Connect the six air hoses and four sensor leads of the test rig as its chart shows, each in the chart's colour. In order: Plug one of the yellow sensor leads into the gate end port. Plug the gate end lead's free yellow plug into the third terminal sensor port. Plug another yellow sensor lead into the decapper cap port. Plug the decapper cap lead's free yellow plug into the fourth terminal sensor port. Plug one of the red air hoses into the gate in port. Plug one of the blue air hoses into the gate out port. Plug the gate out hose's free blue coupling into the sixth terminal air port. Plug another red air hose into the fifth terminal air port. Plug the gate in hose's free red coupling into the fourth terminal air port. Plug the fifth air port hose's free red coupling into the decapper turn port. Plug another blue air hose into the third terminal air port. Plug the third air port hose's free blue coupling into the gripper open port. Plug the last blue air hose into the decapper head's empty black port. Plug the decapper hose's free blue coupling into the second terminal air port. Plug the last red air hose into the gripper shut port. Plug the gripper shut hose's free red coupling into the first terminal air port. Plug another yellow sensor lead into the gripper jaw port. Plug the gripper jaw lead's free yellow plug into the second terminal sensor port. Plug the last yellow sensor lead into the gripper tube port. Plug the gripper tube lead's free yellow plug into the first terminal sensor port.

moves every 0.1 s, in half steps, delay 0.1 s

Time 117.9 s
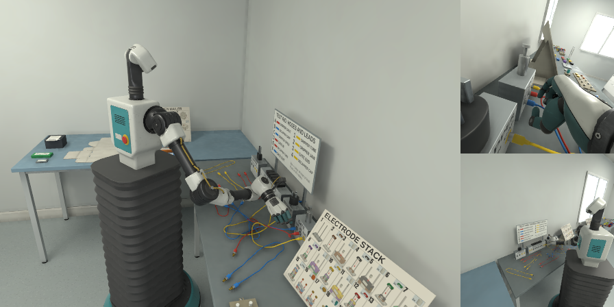C521 R566688536550584481520467408012t517528606i518566608m506544573r490541565l478540558e473647524

R427484573512464506500m500500502r500499501l501500501
R427490587514462507500m500500501r500499501
R427496591512462508500
R429498593512462508500l500499501
R429500595512460508500
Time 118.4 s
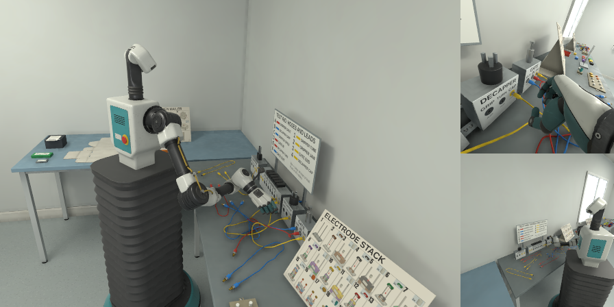C521 R550687555548588503547477414012t517528606i518566608m506544574r490540566l479539559e462648515

R431500592512460510500
R433502590512460510500
R433506590510460510500
R431510592510460510500
R433514590508462512500
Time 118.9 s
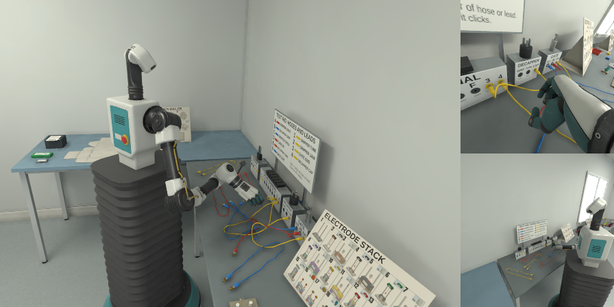C521 R534688578536590525573489433012t517528606i518566608m506544574r490540566l478539560e447656521

R437520586508464512500
R449526576506466510500
R456530566504470510500
R470532549504478508500
R481532537502486506500
